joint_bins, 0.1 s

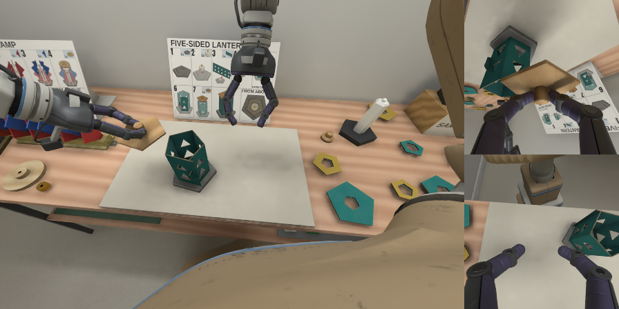R joints 129 10 -131 76 -70 73 82, 364 -161 204, -44 23 -87, 41 91 3, 48, tips 0 -32 146, 0 32 146. L joints 115 40 -100 112 -46 12 14, 434 88 200, 24 -60 -76, 93 36 0, 15, tips 0 16 146, 0 -16 146. Torso joints 473. Base. Head -20 54. Camera 93 -24 483, 55 -20 -81, -34 -94 0

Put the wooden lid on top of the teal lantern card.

128 128 128 128 128 128 128 96 128 128 128 128 128 128 128 117 132 134 126 118 145 1 128 128 128 128 128 128 128 128 128 128 128 128
